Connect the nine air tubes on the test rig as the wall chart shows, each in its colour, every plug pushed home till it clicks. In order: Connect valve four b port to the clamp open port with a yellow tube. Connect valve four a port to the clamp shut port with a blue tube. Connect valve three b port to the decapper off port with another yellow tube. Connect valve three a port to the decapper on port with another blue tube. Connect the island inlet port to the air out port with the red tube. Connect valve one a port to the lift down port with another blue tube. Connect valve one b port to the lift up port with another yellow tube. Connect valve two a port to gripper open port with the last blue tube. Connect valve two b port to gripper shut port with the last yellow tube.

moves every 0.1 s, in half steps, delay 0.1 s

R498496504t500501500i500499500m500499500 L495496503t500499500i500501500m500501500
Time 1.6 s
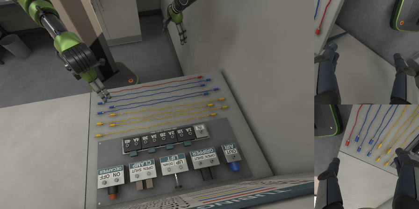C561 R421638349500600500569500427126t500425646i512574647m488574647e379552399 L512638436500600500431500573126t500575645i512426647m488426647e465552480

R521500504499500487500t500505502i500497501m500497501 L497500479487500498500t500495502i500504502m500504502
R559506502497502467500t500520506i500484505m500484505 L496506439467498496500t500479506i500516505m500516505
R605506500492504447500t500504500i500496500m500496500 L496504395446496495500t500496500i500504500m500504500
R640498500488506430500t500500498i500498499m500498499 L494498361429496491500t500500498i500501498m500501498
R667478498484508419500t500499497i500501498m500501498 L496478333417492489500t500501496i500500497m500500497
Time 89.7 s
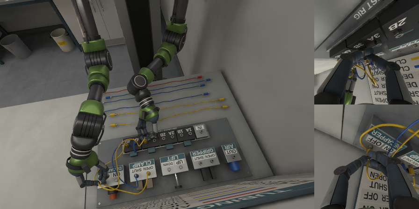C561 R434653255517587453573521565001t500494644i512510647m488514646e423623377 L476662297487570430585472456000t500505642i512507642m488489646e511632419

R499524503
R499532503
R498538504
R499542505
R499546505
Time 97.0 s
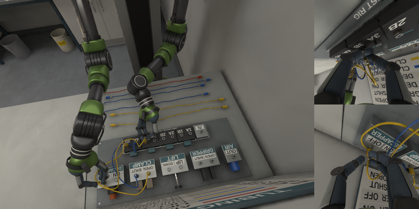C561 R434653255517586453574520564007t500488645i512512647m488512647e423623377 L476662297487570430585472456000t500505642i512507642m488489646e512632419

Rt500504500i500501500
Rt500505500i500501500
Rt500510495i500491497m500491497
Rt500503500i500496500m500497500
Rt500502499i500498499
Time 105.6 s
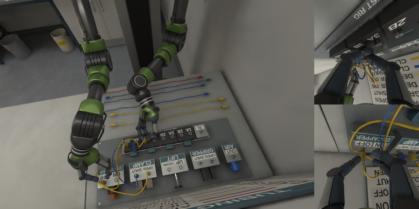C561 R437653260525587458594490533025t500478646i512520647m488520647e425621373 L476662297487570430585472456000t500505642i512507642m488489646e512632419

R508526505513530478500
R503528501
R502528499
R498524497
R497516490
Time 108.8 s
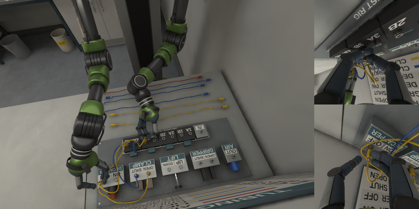C561 R434653255517586453574520564021t500480646i512518647m488518646e423623377 L476662297487570430585472456000t500505642i512507642m488489646e512632419

R501500502t500504500i500496500m500496500
Rt500502501i500497501
Rt500504501i500496501m500496501
Rt500504500i500496500m500496500
Rt500505500i500501500m500495500
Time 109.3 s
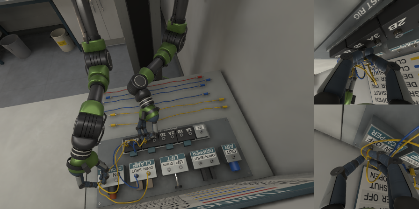C561 R434654255517586453574520564009t500487646i512512647m488513647e423623377 L476662297487570430585471456000t500505642i512507642m488489646e512632419

Rt500505500i500501500m500494500
Rt500505500m500499500
Rt500502499i500497499m500497499
Rt500515492i500486495m500487494
Rt500524485i500479490m500478489
Rt500520488i500482492m500482491
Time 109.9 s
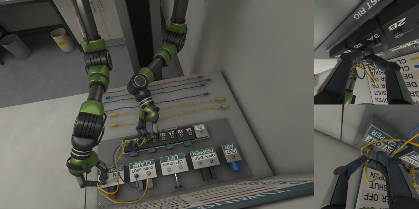C561 R434654255517586453574520564000t500493644i512511646m488509646e423623377 L476662297487570430585472456000t500505642i512507642m488489646e512632419

Rt500522486i500480490m500480490
Rt500524484i500478488m500477488
Rt500527482i500475487m500475486
Rt500528479i500474485m500472484
Rt500528480i500476487
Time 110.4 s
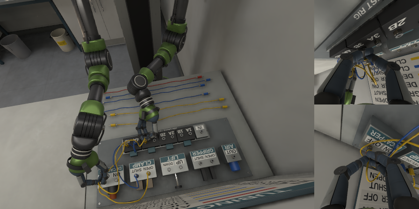C561 R434654255518587453574520565000t500497642i512502643m488511647e423623377 L476662297487570430585472456000t500505642i512507642m488489646e511632419

Rt500522485i500487493m500474487
Rt500517490i500492496m500479490
Rt500512494i500496498m500483493
R499504503t500510496i500497499m500485494
R499510503t500510495
R498520504t500513493i500494497m500483492
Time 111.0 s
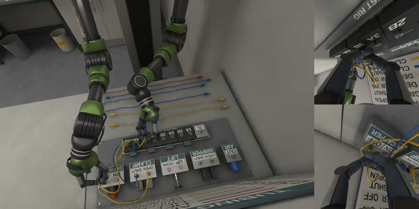C561 R434654255518586453574520564000t500497642i512502643m488511647e423623377 L476662297487570430585472456000t500505642i512507642m488489646e512632419

R499532505t500516491i500491495m500480491
R497542507t500519488i500488493m500478489
R495548508t500522486i500486493m500475488
R495548508t500525483i500485491m500473486
R495552508t500528481i500483490m500471485
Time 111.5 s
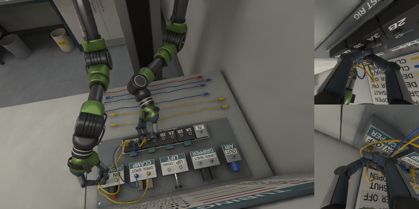C561 R434655255519585451574521564000t500497642i512501643m488510646e423624378 L476662297487570430585472456000t500505642i512507642m488489646e511632419

hold
R495548508t500527481
R496532505
R498516504
R498512504
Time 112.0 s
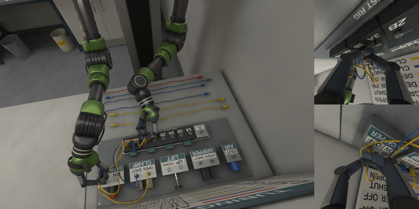C561 R434655255519585451574521564000t500497642i512499642m488510646e423624377 L476662297487570430585471456000t500505642i512507642m488489646e511632419

hold
hold
hold
R499508505i500485491 L501500502t500477485i500514490m500523488
R499502505t500518489i500493495m500479490 L501498502t500492496i500505497m500508497
R498496508t500499499i500508501m500495497 L503494505t500501500i500499500m500499500
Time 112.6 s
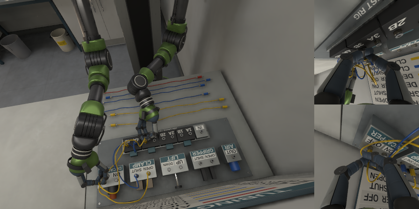C561 R434655255518586452574520564000t500497642i512499642m488510646e423624377 L476662297487570430585472456000t500505642i512507642m488489646e511632419

R497488514t500485503i500518504m500507500 L504490511t500502500i500499500m500498500
R491468524t500482503i500517504m500508500 L506470522t500504500i500498499m500497500
R488442535t500483503m500509500 L506444534t500505500i500498499m500497500
R487414540501498502500t500493502m500505501 L507412540t500509502i500483502m500493500
R487398545503496505500t500499501m500501501 L510390540502500499500t500511503i500480503m500496500
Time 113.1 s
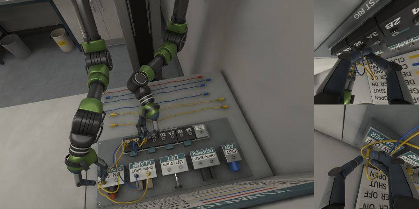C561 R432649259517586453574520564021t500479645i512517646m488519646e423625380 L477657301488570430585471456000t500508641i512504642m488485646e513633422

R488402549508490514500 L520380537507502491500t500511503i500480504m500498500
R485420558514482524500m500499500 L531384537516504484500t500506502
R483450573523472535500 L552410544526508470500i500494502
R482472590529462545500 L571438556537512461500t500501501i500498501
R477488609536454556500 L592466568549518450500
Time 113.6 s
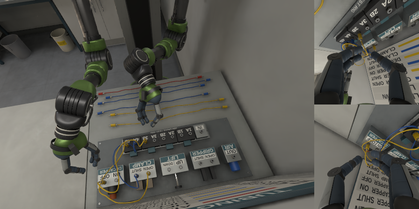C561 R429634268511591460566524572021t500480646i512518646m488519647e423625380 L482637307492576435582468453020t500519645i512483646m488481646e512633421

R476494624540446563500 L608482583559524444500
R473498635541440569500 L622492590565530438500
R470500641545436571500 L631496599573536435500
R469500647546432573500 L639498604578540435500
R469502647546432573500 L640498605579546437500
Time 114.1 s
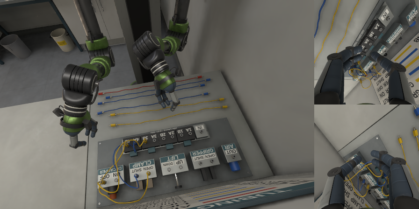C561 R423633296477596486519519596021t500480646i512518646m488519647e423631393 L507633326520594473555466423021t500520645i512482646m488481646e516633421

R469504644543432572500 L640500605578550439500
R471512639540434567500 L637502605576554443500
R472532629537438562500 L632510600572554450500
R474556613535444554500 L622522595568552455500
R478582592528454544500 L609546584559548462500
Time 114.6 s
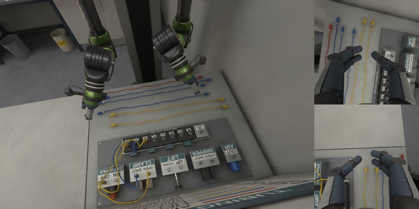C561 R417635321442581492475492596021t500480646i512518646m488519647e420635411 L532633345551586505519495402021t500520645i512482646m488481646e521635428

R483602573522464533500 L591570571550544468500
R489612548512478521500 L571594556538536477500
R494614529507488512500 L551610542527526484500
R497602514 L530614526515516491500
R499584505 L515608514
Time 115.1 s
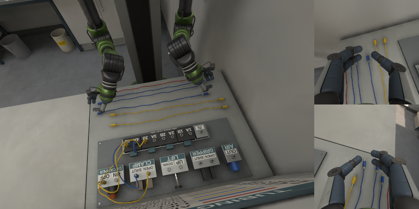C561 R414656335427567487457470585021t500480646i512518646m488519647e411635433 L552650359572568514492528404021t500520645i512482646m488481646e526636450

R499556503 L504588507
R499530503 L499566503
R499512503 L499540503
hold
hold
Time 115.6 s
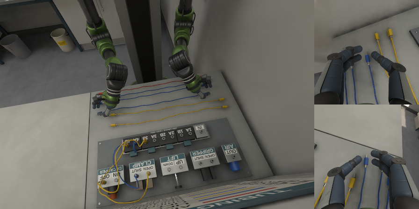C561 R413665335427567487457469585021t500480646i512518646m488519647e410635435 L553665360573567514490530405021t500520645i512482646m488481646e526635454

hold
hold
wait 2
R496508505500492500500 L499508505
R493520509500484500500 L498518508
R491534512500480500500 L497532511
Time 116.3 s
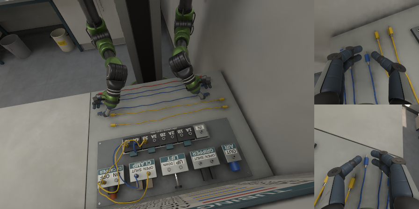C561 R413666335427567486455469584021t500480646i512518646m488519647e410635435 L553666361573567514490530405021t500520645i512482646m488481646e526635454

R491542512499480498500 L497540511500502500500
R493544509499484498500 L498542508
R497542507500488500500 L499542505
R498534504 L499534503
R499526503 L499526503
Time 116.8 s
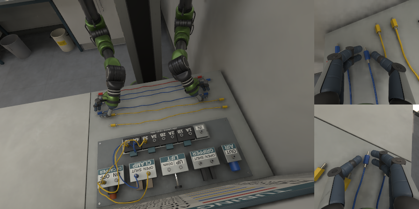C561 R412674337429567477446470578021t500480646i512518646m488519647e408634442 L553674362573567513489530405021t500520645i512482646m488481646e527635456

R499516503 L499514503
hold
Rt500503501i500495500m500495500 Lt500497501i500505500m500504500
L499510505503500501500t500498501
Rt500503501i500495500m500495500 Lt500498501i500505500
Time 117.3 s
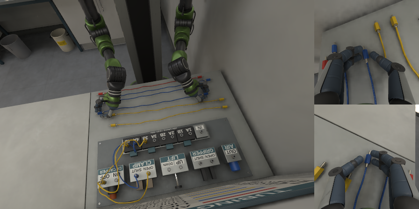C561 R412675336430567475445471578012t500487644i512515647m488516647e407634443 L552675361573567512489529405012t500514644i512485647m488484646e527635456

Rt500502501i500495500m500494500 L501508506t500498501i500505500m500504500
Rt500503501i500495500 L501508506t500498501i500505500m500504500
Rt500503501i500495500m500494500 Lt500498501i500505500
Rt500498500i500495500m500499499 Lt500503501i500505500m500499500
Ri500495500 Li500505500
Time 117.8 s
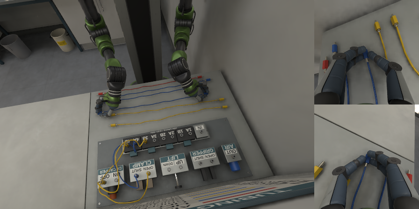C561 R412675337429566476445470578005t500489646i512508647m488514647e407634442 L552675362573567512489530405005t500511645i512492647m488486646e527635456

Rt500508497i500495498m500493497 Lt500495498i500505498m500505499
Rt500522489i500485492m500481493 Lt500480490i500515492m500517494
Rt500534479i500476485m500470486 Lt500468479i500525484m500527486
Rt500533476i500476484m500466482 Lt500469477i500524484m500531483
Ri500479486 Li500521487m500531484
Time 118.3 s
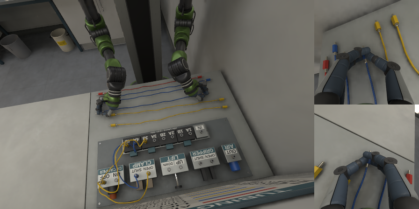C561 R412675337429566476445469578000t500498641i512500643m488515647e408634442 L552675362573567513489530405000t500503640i512501642m488486646e527635456

Rt500528479m500466482 Lt500474481i500519488
hold
Ri500481488
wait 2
L501506502
R498506504 L501504502
R498504504 L501500502
R498500504 L501496502
R498492504 L501490502
R499482503 L499482503
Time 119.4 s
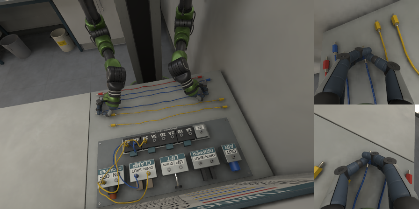C561 R412675337429567477445469578000t500498641i512498642m488515647e408634443 L553675362573567513489531405000t500503640i512502642m488486646e527635456

R505460504499502498500 L494468501498498501500t500478485i500514491m500528486
R512438504497506495500t500524484i500485491m500469485 L487456501495496503500t500483490i500510494m500523489
R524414505493516488500t500519488i500489494m500474488 L475440497486490508500t500488494i500506497m500519492
R534398506487528478500t500514492i500494496m500478490 L459428494478484513500t500492496i500503498m500515494
R545384508479544468500t500510495i500496498m500482493 L437416489467474522500t500491496
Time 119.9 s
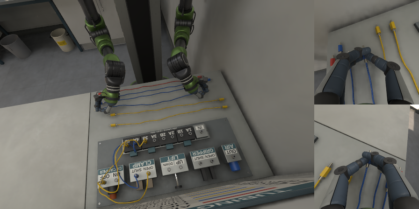C561 R415663337432570479449475582000t500497642i512499643m488514647e408634440 L549666361570570512492524403000t500504641i512500643m488486646e527635456

R550376510472556456500 L417412486456468531500
R556376508465568446500t500515492i500492496m500479491 L395412481447460541500
R557380501459574436500t500518488i500488493m500476488 L382416475441456549500t500487493i500509496m500518493
R559396481454580427500t500522485i500486491m500473486 L374426461434454558500t500483490i500512494m500521491
R558414456449582423500t500524483i500483490m500470485 L374438445431454564500t500480487i500514492m500523489
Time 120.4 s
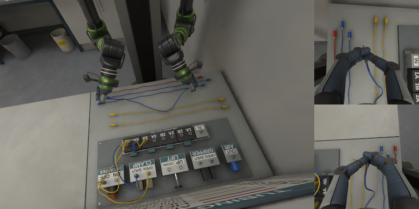C561 R426639338455588486489510599000t500497642i512499643m488514647e413636428 L528649357545589498516490402000t500504641i512500643m488487646e527636449

R554440423445582419500t500520487i500488493m500474487 L379458426430456570500t500477484i500516490m500526487
R549464394442580418500t500518489i500490494m500476488 L387474412430458574500t500477485
R542482368439576418500t500521487i500488493m500473487 L399488397433460575500t500482489i500511494m500522490
R535492348438570420500t500524483i500485490m500470484 L408494389437464575500t500480488i500512493m500524489
R531498337440562426500t500527480i500482488m500467482 L419498380443470572500t500477485i500515491m500527487
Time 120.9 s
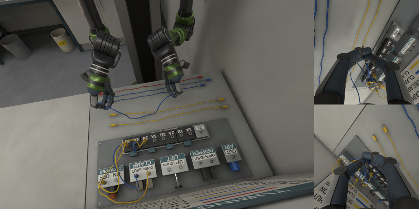C561 R436632319491594467548534581000t500497642i512499642m488514647e419636417 L507644340508594466552466421000t500504641i512502642m488486646e526636444

R530500328444552433500t500528479i500481488m500466481 L427500378449476567500t500474481i500518488m500529484
R528502325450542444500 L433502377458482558500t500473479i500519487m500531483
R527502328459534455500 L440504380466486548500
R525502339472522468500 L448506386477490532500t500473480i500518488
R523502351482514481500 L457510397486494520500
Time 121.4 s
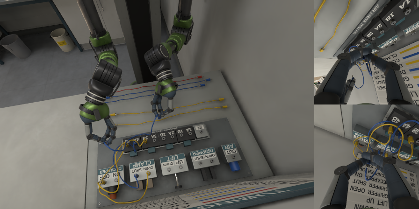C561 R442632284510576436583528547000t500498642i512497642m488514647e424633402 L492644315480576438576472441000t500503641i512503642m488486646e522636436

R519506372 L469516413
R515514396 L482522431
R509528429 L492524456t500475482i500516489m500529484
R506540459 L499524475498500501500t500479487i500512493m500525488
R504548484 L501520490t500484491i500508496m500521491
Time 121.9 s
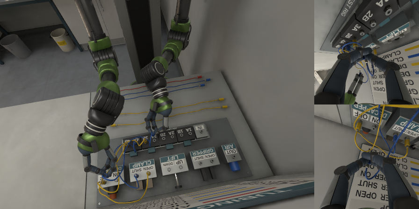C561 R445636260512572431587526542000t500498642i512497642m488514647e429626384 L486649299476572435578474443000t500503641i512503642m488486646e517634423

R502552496t500524483i500486491m500469484 L501514497t500489495i500504498m500516494
R501552502t500520488i500490494m500473487 Lt500490495i500504498m500515494
R501550502t500515492i500494497m500478490 Lt500489495i500505497
R501542502t500511494i500497498m500481492
R499530503t500511494
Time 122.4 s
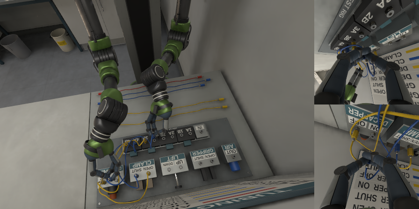C561 R446646259512572431587526542000t500497642i512499643m488514647e428627386 L487651298476572434578474443000t500504642i512501643m488487646e517634423

R499516503i500495497 Lm500516494
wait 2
R501500502 Lm500516493
Lt500488494
hold
R501504502 L501506502
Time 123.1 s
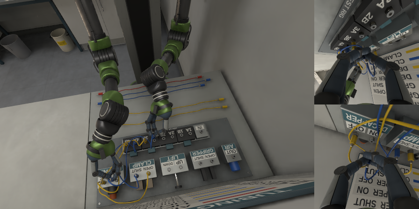C561 R446648259512572431587526542000t500497642i512500643m488514647e428627386 L487651298476572435578474443000t500504642i512501643m488487647e517634423

R499516503500498500500 L501518502499502498500
R499526503498498501500 L502528503500504496500
R498530501497498499500 L502530503
R500526500 L502526503
R499522503 L501522502
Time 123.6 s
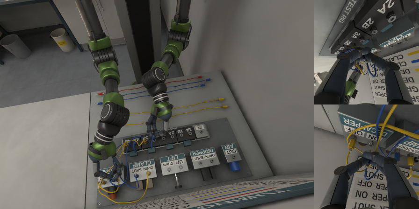C561 R446652259512571431586527543000t500497642i512500643m488514647e428628387 L487655298476572435577473442000t500504642i512501643m488487647e518634424

R499516503 L501518502
R499516503 L501516502
R499514503 L501514502
R501514502 L501514502
R501512502t500512494m500482493 L501514502
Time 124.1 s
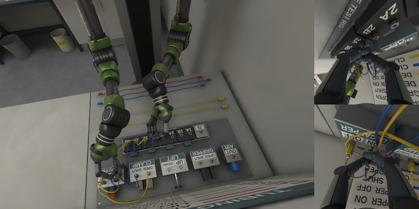C561 R445656259513571430586526543000t500497642i512500643m488514647e427628387 L487658298476572435577473442000t500504642i512501643m488487647e518634425

R501514502t500516491i500491495m500479490 L501514502t500486493i500508496m500517493
R501514502t500519489i500488494m500476489 L501514502t500483490i500511494m500520491
Rt500522486i500486492m500473487 Lt500479487i500514492m500523489
Rt500525482i500484490m500471485 Lt500476484i500516490m500526487
Rt500528479i500482488m500468482 Lt500473481i500518488m500529484
